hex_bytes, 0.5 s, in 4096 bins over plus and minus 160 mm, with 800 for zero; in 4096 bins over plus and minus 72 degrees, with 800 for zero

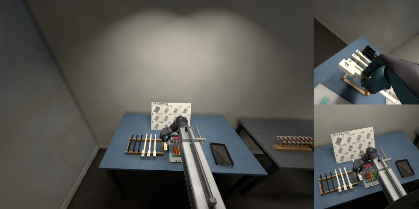R 65 721 549, -1 100 -1, -100 -1 4, 8, tips 15 36 122, 23 59 122, 7 60 122, -8 29 71, -16 29 62. Base. Camera 872, 0 56 83, 100 0 0

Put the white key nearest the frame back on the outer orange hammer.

83540C8797DF80F801FFF800800800800800800800800800800800800800800800800800800
